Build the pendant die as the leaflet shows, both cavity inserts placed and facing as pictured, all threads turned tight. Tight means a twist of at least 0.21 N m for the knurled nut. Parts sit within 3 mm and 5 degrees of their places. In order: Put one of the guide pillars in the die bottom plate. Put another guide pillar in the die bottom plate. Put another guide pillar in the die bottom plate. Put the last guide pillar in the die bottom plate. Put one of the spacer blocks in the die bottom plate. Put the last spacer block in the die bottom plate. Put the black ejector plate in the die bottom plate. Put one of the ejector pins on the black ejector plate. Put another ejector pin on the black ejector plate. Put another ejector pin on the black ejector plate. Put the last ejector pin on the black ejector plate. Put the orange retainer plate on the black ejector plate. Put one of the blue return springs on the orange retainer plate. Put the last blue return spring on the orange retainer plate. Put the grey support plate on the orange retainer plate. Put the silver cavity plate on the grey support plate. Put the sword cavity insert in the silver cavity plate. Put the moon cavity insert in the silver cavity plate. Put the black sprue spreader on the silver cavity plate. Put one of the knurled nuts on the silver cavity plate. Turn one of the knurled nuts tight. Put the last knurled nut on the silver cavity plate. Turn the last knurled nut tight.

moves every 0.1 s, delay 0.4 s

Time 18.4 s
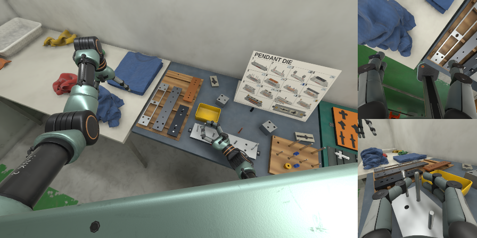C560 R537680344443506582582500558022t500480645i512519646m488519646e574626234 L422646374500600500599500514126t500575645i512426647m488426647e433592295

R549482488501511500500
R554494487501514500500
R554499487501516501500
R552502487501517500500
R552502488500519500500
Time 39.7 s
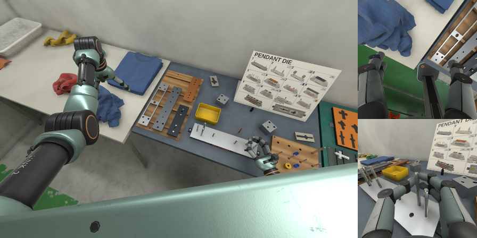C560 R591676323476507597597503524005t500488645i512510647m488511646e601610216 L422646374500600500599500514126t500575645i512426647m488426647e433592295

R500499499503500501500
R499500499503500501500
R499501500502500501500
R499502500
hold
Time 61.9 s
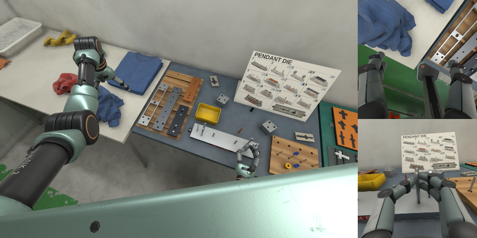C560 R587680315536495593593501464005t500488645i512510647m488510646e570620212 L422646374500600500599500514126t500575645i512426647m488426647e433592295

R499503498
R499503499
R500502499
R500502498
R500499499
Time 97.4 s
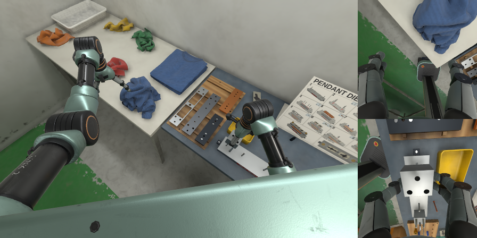C560 R566666321500600501561499579052t500466645i512535646m488534646e586623244 L422646374500600500599500514126t500575645i512426647m488426647e433592294

R499497498
R499497498
R499498498
R500500499
R499501499
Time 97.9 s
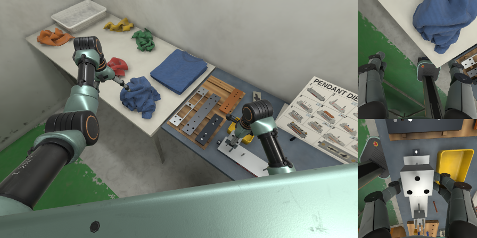C560 R566666321500600501561499579052t500466645i512535646m488534646e586624244 L422646374500600500599500514126t500575645i512426647m488426647e433592294

R499502498
R499501498
R499501499
R499501499
hold
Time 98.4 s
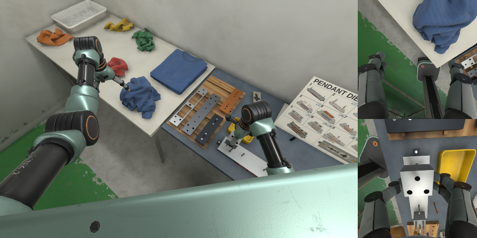C560 R566668321500600501561499579052t500466645i512535646m488534646e585624243 L422646374500600500599500514126t500575645i512426647m488426647e433592294

hold
hold
R500503499
R500511499
R499514498
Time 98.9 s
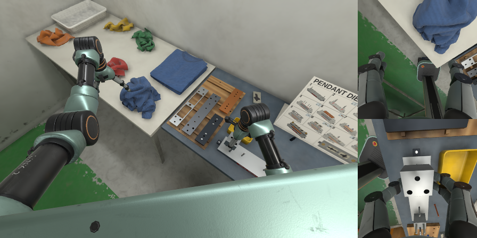C560 R566671321500600501561499579052t500466645i512535646m488534646e584624243 L422646374500600500599500514126t500575645i512426647m488426647e433592294

R499513499
R499513499
R499513498
R499512498
R500510499
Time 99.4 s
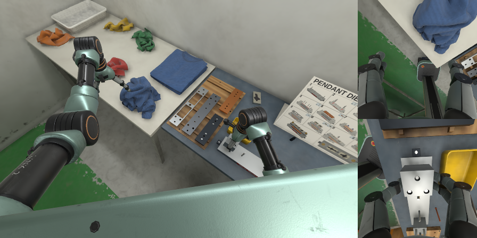C560 R566677321500600501561499579052t500466645i512535646m488534646e583624242 L422646374500600500599500514126t500575645i512426647m488426647e433592294

R500504499
hold
hold
R499499498t500525493i500480496m500480496
Rt500509498i500493499m500493499
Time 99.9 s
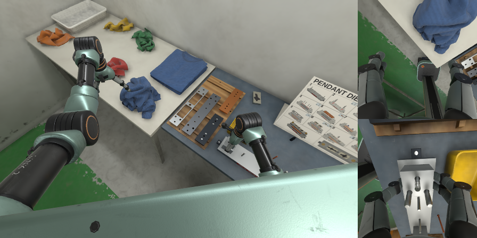C560 R566686321500600501561499579051t500466645i512535646m488534646e580625241 L422646374500600500599500514126t500575645i512426647m488426647e433592295

Rt500499500i500501500m500501500
Rt500498500i500502500m500502500
Rt500497500i500503500m500503500
Rt500496500i500503500m500503500
R500499499t500490500i500509500m500509500
Ri500507500m500507500
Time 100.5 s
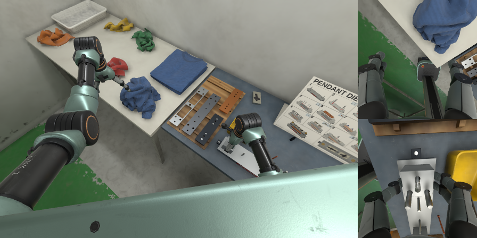C560 R566686321500600502561498579054t500465645i512536647m488536647e580625241 L422646374500600500599500514126t500575645i512426647m488426647e433592295

Ri500505500m500505500
hold
hold
hold
hold
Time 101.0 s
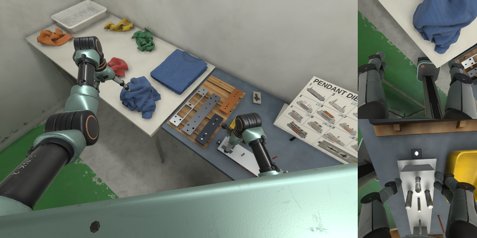C560 R566686321500600502561498579071t500456645i512544647m488544647e580625241 L422646374500600500599500514126t500575645i512426647m488426647e433592295

R500485499t500501500
R498471500500498500500t500505500i500497500m500497500
R492467508500488500500t500502500i500498500m500498500
R485469517500477500500t500504500i500497500m500497500
R482478521500468500500t500499500i500499500m500499500
R482488520499463500500
R483495518499462500500
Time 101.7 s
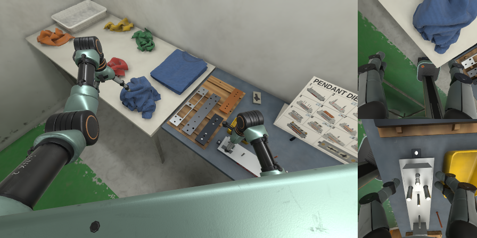C560 R566680321500600502560498580073t500455645i512545647m488545647e581625242 L422646374500600500599500514126t500575645i512426647m488426647e433592295

R484497517500462500500
R486498516501463500500
R485498517501462500500
R484500517500462499500
R483504518500463499500
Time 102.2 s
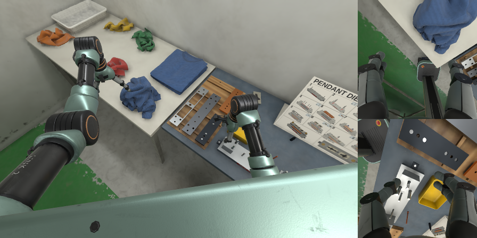C560 R558670331499600501506499600069t500456645i512543647m488543647e571627253 L422646374500600500599500514126t500575645i512426647m488426647e433592295

R482516520500466500500
R484528519501472500500
R490535512501483500500
R497533503
R500520498
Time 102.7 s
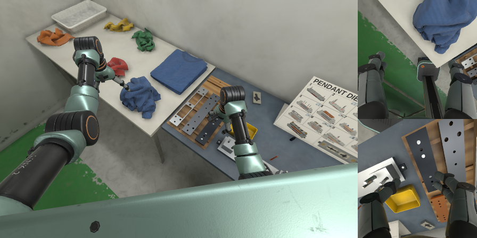C560 R549671341499600500440499580070t500456645i512543647m488543647e560626263 L422646374500600500599500514126t500575645i512426647m488426647e433592295

hold
R501500498
hold
hold
hold
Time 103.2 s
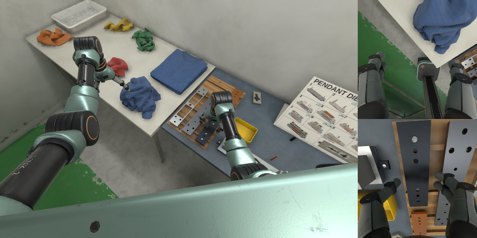C560 R544686347499600500421499562070t500456645i512543647m488543647e556625267 L422646374500600500599500514126t500575645i512426647m488426647e433592294

hold
R501499500
hold
hold
hold
R500506499
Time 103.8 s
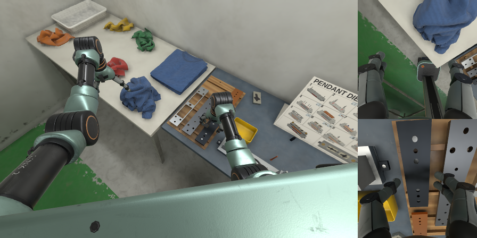C560 R545687347499600501421499562070t500456645i512543647m488543647e556625267 L422646374500600500599500514126t500575645i512426647m488426647e433592295

R500513498
R500514498
R500510499
R500505499
hold
hold
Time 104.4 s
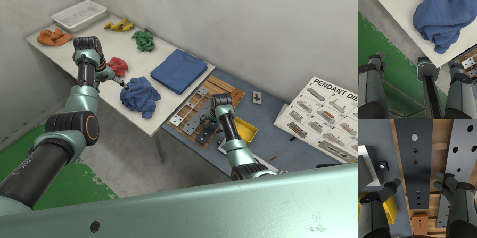C560 R545690347499600501421499562070t500456645i512543647m488543647e556625267 L422646374500600500599500514126t500575645i512426647m488426647e433592295

R500499499t500505500i500496500m500496500
Ri500495500m500495500
Rt500505500i500495500m500495500
Rt500505500i500495500m500495500
Rt500505500i500495500m500495500
Rt500505500i500495500m500495500
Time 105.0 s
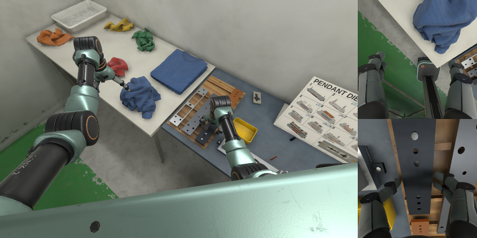C560 R545693347499600501421499562066t500458645i512541647m488541647e556624268 L422646374500600500599500514126t500575645i512426647m488426647e433592295

Rt500500501i500499500m500499500
Rt500511498i500492498m500492498
Rt500524494i500482496m500482496
Rt500533489i500475494m500475494
Rt500531489i500476494
Rt500532489i500474494m500474494
hold
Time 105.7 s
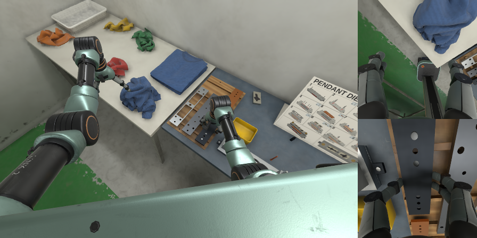C560 R545693347499600501421499562053t500465645i512535646m488535646e556624268 L422646374500600500599500514126t500575645i512426647m488426647e433592295

hold
R500491499500499500500
R499484498500498500500
R492476494501494500500
R488472486500489500500
R497465474500482500500
R511461466500476500500
R525459465500473500500
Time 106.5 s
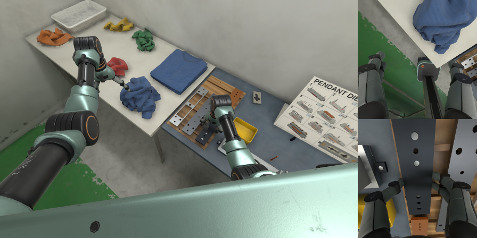C560 R544690346499600501420499560052t500466645i512534647m488534647e556625266 L422646373500600500599500514126t500575645i512426647m488426647e433592294

R534458468500471500500
R537458470500471500500
R537459471500472500500
R537462473500474500500
R536467475500476499500
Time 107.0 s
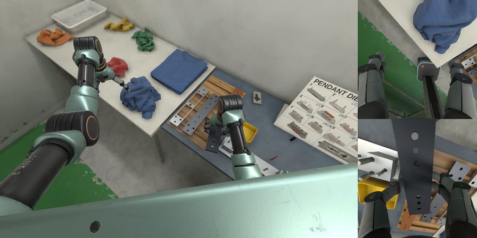C560 R549672331499600501403498524052t500466645i512534647m488535647e559627254 L422646374500600500599500514126t500575645i512426647m488426647e434592294

R533475478499478499500
R530483481499480500500
R530491484500481500500
R531498487500481500500
R533506489499480500500
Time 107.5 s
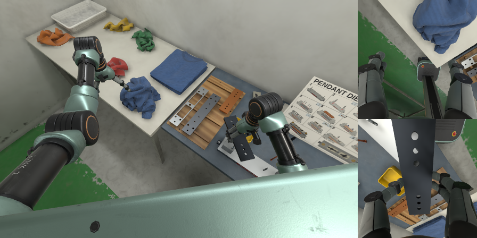C560 R568654317499600501403499475051t500466645i512534647m488534647e592621246 L422646374500600500599500514126t500575645i512426647m488426647e433592295

R538519491500477500500
R540530493500477500500
R536535495500481500500
R527534497501486500500
R514529498
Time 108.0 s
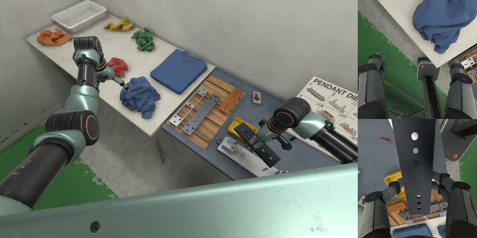C560 R585656310499600499419499441051t500466645i512534647m488534647e627591245 L422646374500600500599500514126t500575645i512426647m488426647e433592295

R504523498500497499500
R498509499
hold
R498495499
hold
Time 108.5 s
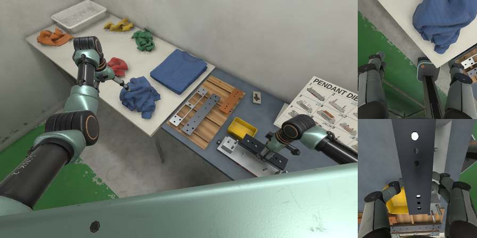C560 R600675309498600499438498422051t500466645i512534647m488534647e629587240 L422646374500600500599500514126t500575645i512426647m488426647e432592295

R498495497
R495494493
R491493488500500501500
R488494484
R487496484
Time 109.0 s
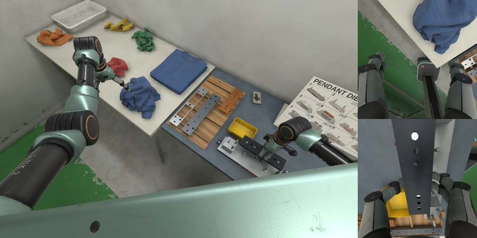C560 R600678309499600499438499421051t500466645i512534647m488534647e625593238 L422646374500600500599500514126t500575645i512426647m488426647e432592295

R488498486
R491498489
R494499493
R496499496
R498498498
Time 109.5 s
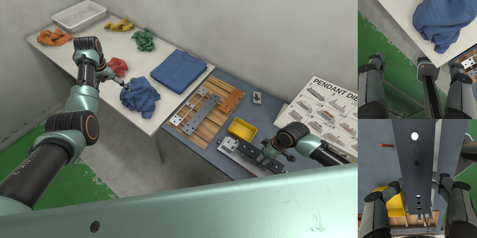C560 R595677302498600499438498421051t500466645i512534647m488534647e627591235 L422646374500600500599500514126t500575645i512426647m488426647e432592295

hold
R499496499
hold
hold
hold
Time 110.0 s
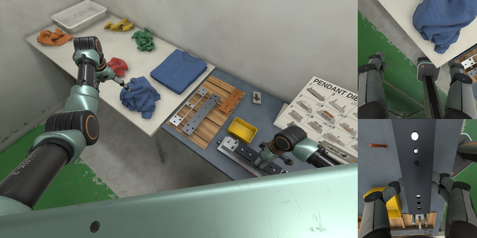C560 R593679300498600499438498421051t500466645i512534647m488534647e625593232 L422646374500600500599500514126t500575645i512426647m488426647e432592295

hold
hold
R497495499
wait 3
R499496498
R499498499499500500500
R499500499
R499500499
R499499498
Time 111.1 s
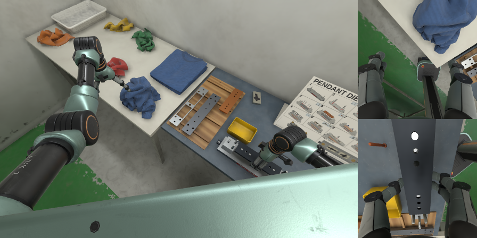C560 R592679300498600499438498421051t500466645i512534647m488534647e624593232 L422646374500600500599500514126t500575645i512426647m488426647e433592295

R499498499
R499497499
R499497499
hold
R499497499
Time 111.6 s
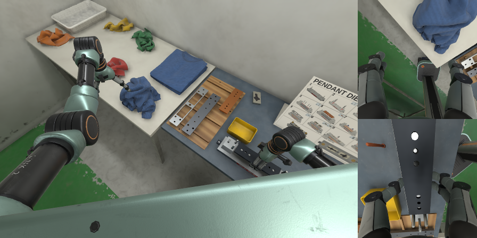C560 R593680300498600498438497421051t500466645i512534647m488534647e623596232 L422646374500600500599500514126t500575645i512426647m488426647e433592295

hold
R498497498
R498497499
hold
R499496498
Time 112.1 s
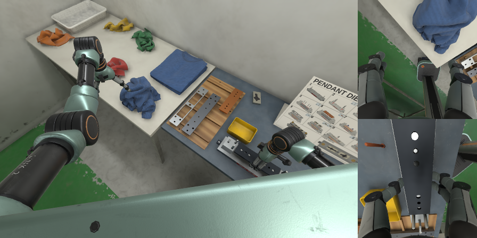C560 R593681300498600498438497421051t500466645i512534647m488534647e622597231 L422646374500600500599500514126t500575645i512426647m488426647e432592295

hold
hold
R499505499
R499514499
R498517498
R498514498
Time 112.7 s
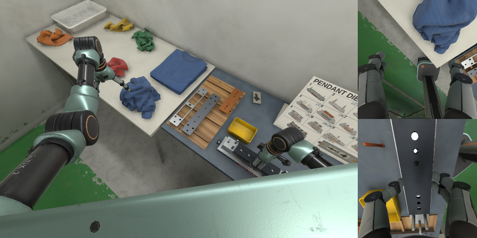C560 R593682300498600498438497421051t500466645i512534647m488534647e621597231 L422646374500600500599500514126t500575645i512426647m488426647e432592295

R498507498
hold
R499497498
hold
R499495499500500500500
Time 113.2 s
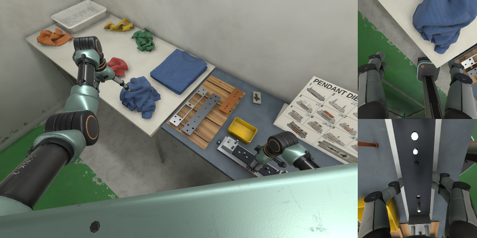C560 R593690300498600498438497421051t500466645i512534647m488534647e614604229 L422646374500600500599500514126t500575645i512426647m488426647e432592295

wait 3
R499499499t500527492i500477494m500477494
Rt500512498i500490498m500490498
Rt500499500i500501500m500501500
Rt500498500i500502500m500502500
Rt500497500i500503500m500503500
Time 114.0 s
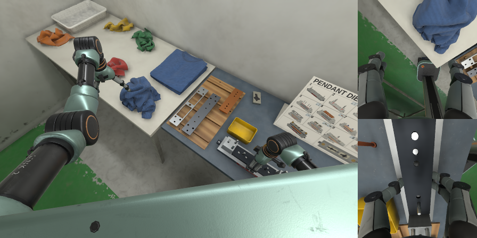C560 R593691300498600498438497421051t500466645i512534647m488534647e613605229 L422646374500600500599500514126t500575645i512426647m488426647e433592295

Rt500497500i500504500m500504500
Rt500495500i500505500m500505500
Rt500494500
Rt500496500
Rt500499500
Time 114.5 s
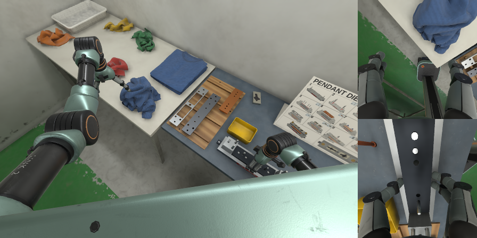C560 R593691301498600498438498421057t500462645i512537647m488537647e613605229 L422646374500600500599500514126t500575645i512426647m488426647e433592295

hold
R500497499
R499494498
R499490498
R500487499
R500490499
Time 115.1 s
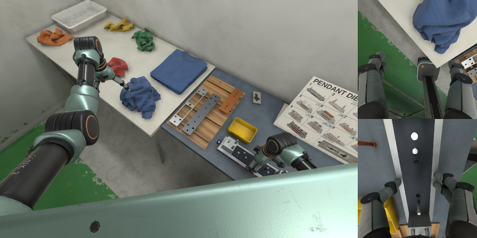C560 R593691301498600498438497421067t500457645i512541647m488541647e614605229 L422646374500600500599500514126t500575645i512426647m488426647e433592295

hold
R499499499
hold
hold
R499496499
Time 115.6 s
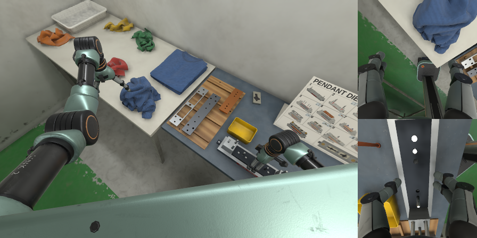C560 R593686300498600498438498421067t500457645i512541647m488541647e617602230 L422646374500600500599500514126t500575645i512426647m488426647e433592295

R499493499
R500494499
hold
hold
hold
hold
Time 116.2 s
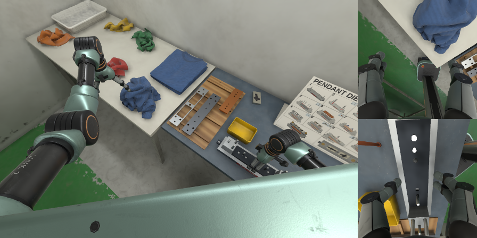C560 R593685300498600498438498421067t500457645i512541647m488541647e618601230 L422646374500600500599500514126t500575645i512426647m488426647e433592295

hold
R501499499
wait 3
Rt500499501
Rt500493502i500507501m500507501
Rt500482503i500518502m500518502
Rt500473501i500524501m500524501
Rt500476499i500522499m500522499
Rt500486498i500517497m500517497
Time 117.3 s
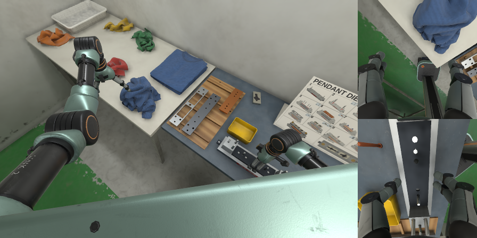C560 R593685300498600498438497421067t500457646i512541647m488541647e619600230 L422646374500600500599500514126t500575645i512426647m488426647e433592295

Rt500492498i500510498m500510498
hold
Rt500498499
R496497500501502501500t500507500i500493500m500493500
R488493504504505505500t500513500i500488500m500488500
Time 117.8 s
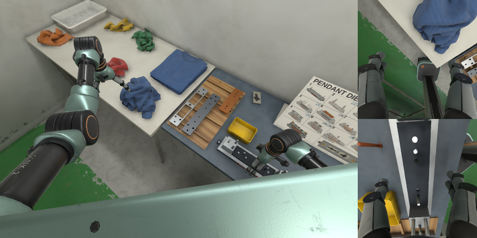C560 R593685300498600498438497421126t500427647i512570647m488570647e619600230 L422646374500600500599500514126t500575645i512426647m488426647e433592295

R479492508508510510500i500489500m500489500
R469495513513516516500t500509499i500490499m500490499
R464497516515521520500t500506499i500489499m500489499
R464494518515524523500t500506500i500489500m500489500
R469490518514525524500t500506500i500488500m500488500
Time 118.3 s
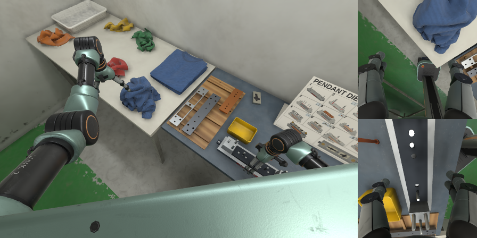C560 R589683302493600502434497425114t500434646i512565647m488565647e620599230 L422646374500600500599500514126t500575645i512426647m488426647e433592295

R476487519514526524500t500507500i500487496m500487496
R483483519515526524500t500508500i500488493m500488493
R492479520517525523500t500508500i500487486m500487486
R499479517517521518500t500509498i500488487m500488487
R504483511514514511500t500509494i500489491m500489491
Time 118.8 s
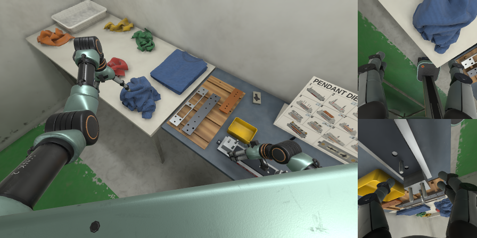C560 R572680312465586536412483455087t500444646i512549647m488549647e620597225 L422646374500600500599500514126t500575645i512426647m488426647e433592295

R506488506511508505500t500509491i500490497m500490497
R506490504509506503500t500510488i500489499m500489499
R506490503508506503500t500512489i500489500m500489500
R505490503508505503500t500510493i500495500m500495500
R504490503509505503500t500508497i500495500m500495500
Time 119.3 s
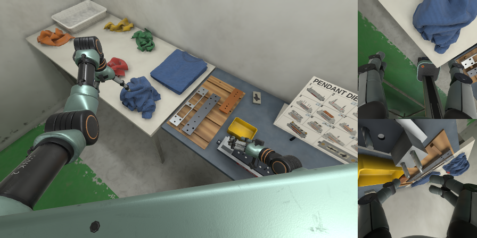C560 R570670322460559570409462480054t500457642i512529631m488529631e618596217 L422646374500600500599500514126t500575645i512426647m488426647e433592295

R509487503511508504500t500506499
R523478501516516508500t500505500
R535471498520522513500t500507500
R540473493519525519500t500506500
R541477489516524524500t500506500
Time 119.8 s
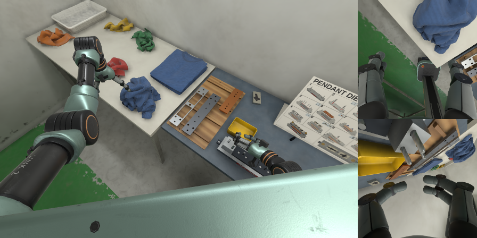C560 R573665325465545582410460484028t500473630i512518631m488518631e617595214 L422646374500600500599500514126t500575645i512426647m488426647e433592295

R543481485515523526500t500501499i500499499m500499499
R544484481515523527500t500501500i500501500m500501500
R546487477515523528500t500502500i500501500m500501500
R547489473516522527500t500502500i500501500m500501500
R548491468518521527500
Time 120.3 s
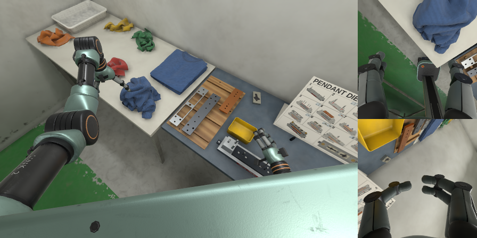C560 R594651323494511599424435503018t500481630i512516631m488516631e615593208 L422646374500600500599500514126t500575645i512426647m488426647e433592295

R546493464519521525500
R546495460521521525500
R542497459522519524500
R540499456523518523500
R537501455525518522500
